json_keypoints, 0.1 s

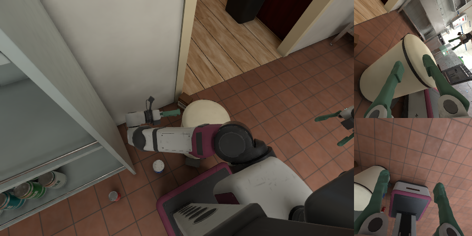R 520 84 547, 0 0 -100, 0 -100 0, 100. L 58 501 369, 97 -21 -15, 5 -40 92, 44. Camera -173 164 1134, 26 36 -90, 88 -47 7
{"right": {"points": [520.3, 83.9, 667.1, 520.3, 143.9, 547.0, 520.3, 23.9, 547.1]}, "left": {"points": [-57.8, 526.5, 386.5, 59.9, 488.5, 398.0, 56.5, 514.0, 339.3]}}

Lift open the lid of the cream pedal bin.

{"right": {"points": [520.3, 84.0, 667.0, 520.4, 143.9, 547.0, 520.4, 23.9, 547.0]}, "left": {"points": [-58.2, 512.1, 374.9, 60.2, 480.2, 394.9, 58.9, 502.0, 334.6]}}
